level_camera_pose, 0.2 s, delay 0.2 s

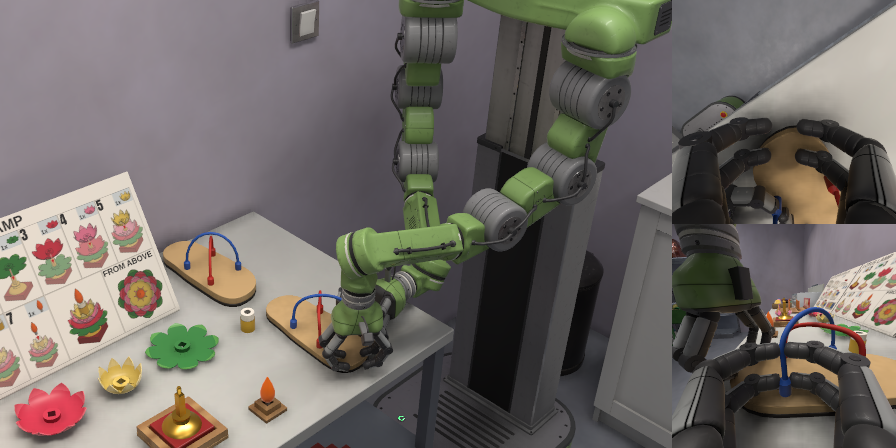R 48 1080 1401, -71 0 -70, -70 1 71, 2, tips 18 -10 130, 18 7 130, -18 12 130, -18 -11 129. L 68 1118 1315, -1 100 0, -98 -1 -18, 23, tips 18 20 130, 18 -20 130, -18 -21 131, -18 20 131. Base. Camera 1133, 2 52 85, 100 -3 0
R512770600429500430430501571002t500500500i500500500m500500500r500500500 L517779579499600500402499482023t500500500i500500500m500500500r500500500 B500500500

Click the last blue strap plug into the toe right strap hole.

R512770600429500430430501571026t500490501i500513500m500509500r500490502 L518782579500600500402500482023m500490506r500509504
